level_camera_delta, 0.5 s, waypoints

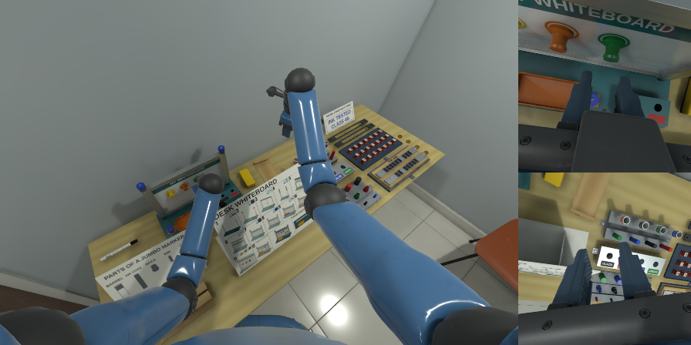R 106 523 612, 0 96 29, 48 -26 84, 33. L -233 746 514, -37 78 50, 81 0 59, 29. Base. Head 0 52. Camera 918, 0 78 62, 100 0 0

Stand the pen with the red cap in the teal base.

R500500500 L458455480475500487500 B500500500 E500500
